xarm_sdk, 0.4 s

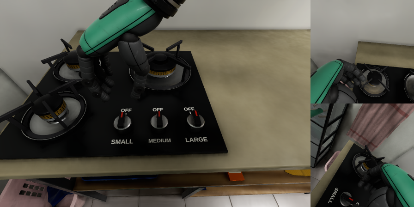R 400 51 120, -7 0 -100, 5 100 0, 35, tips 15 23 124, 22 72 125, 4 74 125, -12 71 122, -29 74 110. L 497 286 276, 6 -59 -81, -90 -38 21, 50, tips 15 -15 124, 21 -79 125, 4 -79 125, -12 -80 121, -27 -82 109. Base. Camera 238 -2 287, 64 -2 -77, -2 -100 1
right.set_servo_cartesian([400.3, 51.5, 120.4, -179.9, -3.8, 177.0])
right.set_gripper_position(314)
right.move_thumb(15.0, 22.6, 124.1)
right.move_index(21.5, 72.5, 125.5)
right.move_middle(4.5, 73.6, 125.3)
right.move_ring(-12.4, 71.1, 121.7)
right.move_little(-28.7, 74.4, 109.7)
left.set_servo_cartesian([497.2, 286.0, 276.3, 165.7, -33.5, -59.2])
left.set_gripper_position(439)
left.move_thumb(15.1, -14.6, 124.3)
left.move_index(21.0, -79.0, 125.1)
left.move_middle(3.8, -79.4, 125.4)
left.move_ring(-12.4, -79.8, 121.4)
left.move_little(-27.5, -82.0, 109.4)
base.move(0.0, 0.0, 0.0)

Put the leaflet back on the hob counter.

right.set_servo_cartesian([413.5, 17.8, 169.7, -177.1, -12.1, 164.0])
right.set_gripper_position(448)
right.move_thumb(15.1, 14.6, 124.1)
right.move_index(21.5, 79.5, 125.4)
right.move_middle(4.5, 79.9, 125.7)
right.move_ring(-12.4, 79.6, 121.7)
right.move_little(-27.4, 82.1, 109.6)
left.set_servo_cartesian([505.2, 271.5, 348.7, 153.9, -46.9, -46.9])
left.move_thumb(15.1, -14.4, 124.3)
left.move_index(20.9, -78.9, 125.1)
left.move_middle(3.8, -79.5, 125.3)
left.move_ring(-12.4, -80.0, 121.4)
left.move_little(-27.3, -81.4, 109.3)
